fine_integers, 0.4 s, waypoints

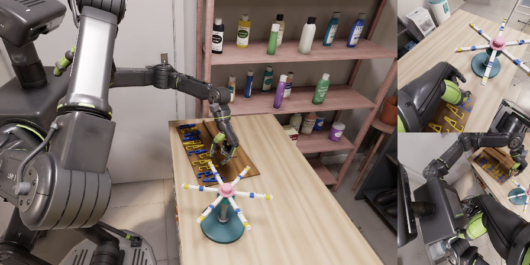R 174 -92 526, -82 1 -57, 42 68 -60, 49, tips 15 15 124, 21 79 125, 4 79 125, -12 80 122, -27 82 110. L 533 56 149, -44 -28 -85, -85 44 30, 14, tips 15 -27 124, 15 -67 126, 6 -44 74, -10 -40 67, -21 -39 60. Base. Camera 437 -623 759, 3 81 -59, 100 -2 2
17381,-9224,52611,-8917,-20211,4572,4925,1457,1501,12405,2100,7941,12518,406,7911,12469,-1245,7958,12174,-2750,8189,10953,53273,5558,14851,14266,-21641,-134,1395,1496,-2655,12400,1545,-6741,12551,632,-4358,7391,-986,-4008,6654,-2090,-3901,5972,0,0,0

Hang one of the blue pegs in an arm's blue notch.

17364,-9285,52604,-8921,-20143,4554,4956,1462,1474,12408,2097,7965,12505,403,7921,12483,-1247,7943,12172,-2757,8251,10910,55316,7514,9851,8148,-26086,452,1407,1511,-2649,12398,1533,-6764,12550,625,-4359,7384,-991,-4015,6638,-2051,-3906,5973,62,54,2
